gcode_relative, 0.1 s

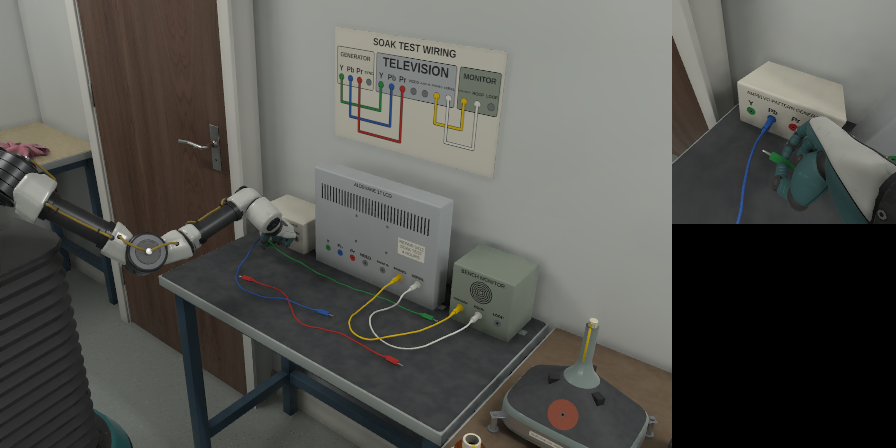R 599 -456 817, 8 42 -90, 99 -11 3, 0, tips 19 34 106, 19 55 108, 7 45 63, -10 42 56, -22 41 51. Base. Camera -684 -1502 1703, 75 48 -44, 54 -84 0

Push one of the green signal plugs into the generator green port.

G91 G1 X0.0 Y0.0 Z0.0 A0.0 B0.0 C0.0 S0.0
